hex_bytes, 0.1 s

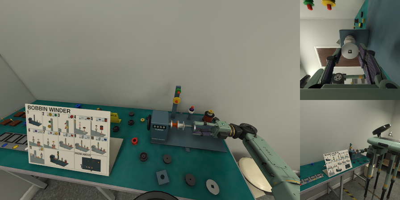R 252 438 356, -99 0 13, 0 100 -1, 48. Base. Camera 553, 0 58 81, 100 0 0

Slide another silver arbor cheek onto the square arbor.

7FE802827800800800AA3800800800
